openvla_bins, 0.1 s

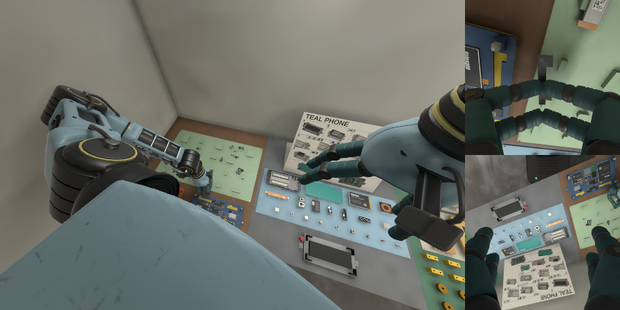R 181 58 235, 0 55 84, -80 -50 33, 112, tips 19 -66 131, 19 66 131, -19 66 131, -19 -66 131. L -114 141 727, 17 54 82, 4 -84 54, 0, tips 19 7 109, 19 -8 110, -19 -6 108, -19 6 108. Base. Camera 717, 0 -54 -84

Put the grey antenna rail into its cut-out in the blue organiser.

128 128 128 128 128 128 255 128 128 128 128 128 128 128 128 128 128 128 128 129 138 125 128 134 136 0 128 128 128 128 128 128 128 128 128 128 128 128 128 128 128
